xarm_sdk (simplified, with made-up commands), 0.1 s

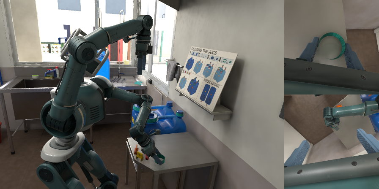R 352 -24 1316, 0 0 -100, 0 100 0, 110. L 479 -25 834, 63 9 -77, 14 -99 0, 58. Base. Camera 467 -880 1482, -12 94 -32, 99 14 6
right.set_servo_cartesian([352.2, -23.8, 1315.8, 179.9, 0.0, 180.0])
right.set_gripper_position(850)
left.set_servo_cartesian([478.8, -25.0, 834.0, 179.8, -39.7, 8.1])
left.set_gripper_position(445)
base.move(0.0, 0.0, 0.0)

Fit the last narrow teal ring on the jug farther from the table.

right.set_servo_cartesian([351.8, -23.7, 1316.0, 179.9, 0.0, 180.0])
left.set_servo_cartesian([477.8, -4.7, 872.7, 179.9, -39.7, 8.2])
left.set_gripper_position(351)
base.move(-0.1, 0.1, 0.0)
